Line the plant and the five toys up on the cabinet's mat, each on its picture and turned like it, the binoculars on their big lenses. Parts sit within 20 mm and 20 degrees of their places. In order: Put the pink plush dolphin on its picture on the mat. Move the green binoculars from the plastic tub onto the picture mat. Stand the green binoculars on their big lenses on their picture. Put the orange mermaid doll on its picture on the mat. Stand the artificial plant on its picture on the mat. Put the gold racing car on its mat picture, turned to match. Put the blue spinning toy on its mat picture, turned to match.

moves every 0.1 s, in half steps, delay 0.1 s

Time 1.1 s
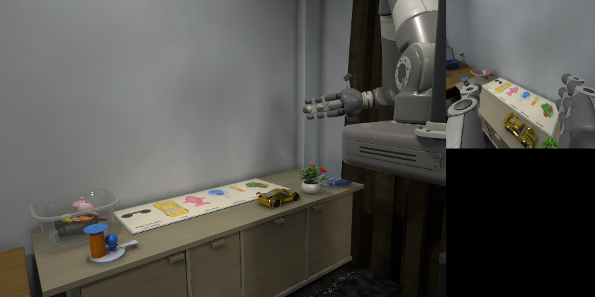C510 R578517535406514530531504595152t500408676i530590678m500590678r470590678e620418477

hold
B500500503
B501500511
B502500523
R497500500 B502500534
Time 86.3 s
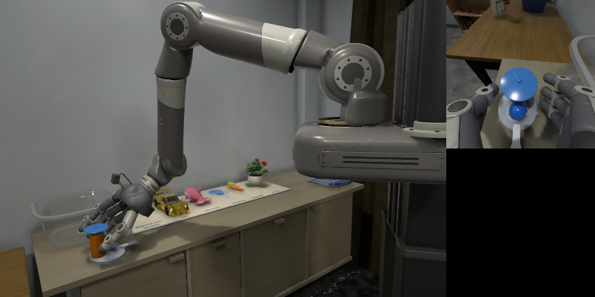C510 R414592445436561452440500580085t500444676i530552678m500553678r470553678e479459447

Rt500512500i500488500m500488500r500488500
Rt500512500i500488500m500488500r500488500
Rt500512500i500488500m500487500r500488500
Rt500512500i500488500m500487500r500487500
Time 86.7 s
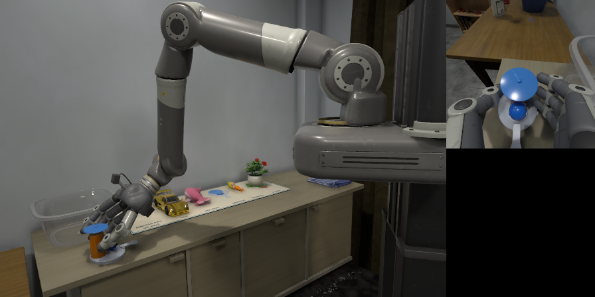C510 R414592445436561452440500580057t500458676i530538678m500538679r470538678e479459447

Rt500512500i500488500m500487500r500487500
Rt500511500i500495500m500494500r500494500
Rt500501500i500495500m500499500r500495500
Rt500505498i500498499m500494498r500498499
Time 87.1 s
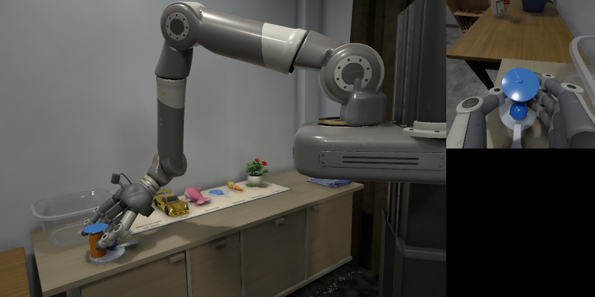C510 R414592445436561452440500580033t500470676i530525678m500526679r470524679e479459447

Rt500511496i500494498m500490497r500494498
Rt500515495i500494498m500489497r500494498
Rm500490497
Rt500513496
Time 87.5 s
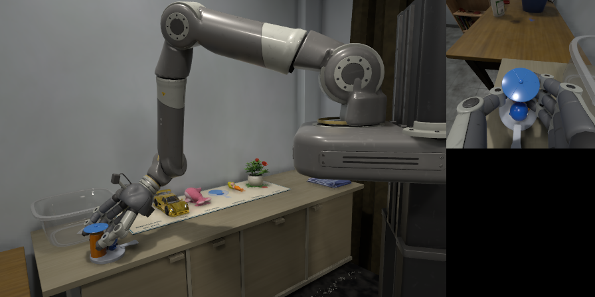C510 R414592445436561452440500580032t500471676i530522677m500526679r470522678e479459447

Rt500512496i500497499
hold
R500496500
R502480501500502500500
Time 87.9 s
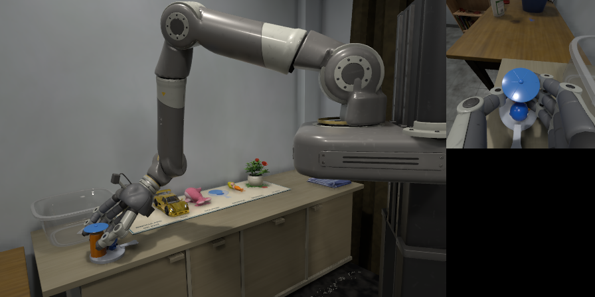C510 R414592445436561452440500580031t500471676i530522677m500526679r470522678e479459447

R506460508500504500500
R521446528500510500500e521452497
R535444551500514500500e527448505
R547450569500520500500t500513496m500487497
